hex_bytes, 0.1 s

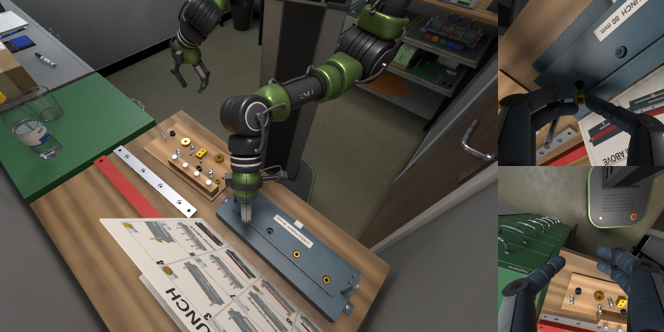R -179 501 682, 0 100 0, 96 0 -28, 42, tips 0 -30 146, 12 29 147, -12 29 146. L 1 530 260, 0 100 1, 3 1 -100, 8, tips 0 14 129, 12 -13 131, -12 -10 130. Base. Camera 604, 1 82 58, 100 -2 0

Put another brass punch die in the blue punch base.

800800800800800800AA880080080080080080080080080080A7FE80B800800800F0F800800800800800800800800800800800800
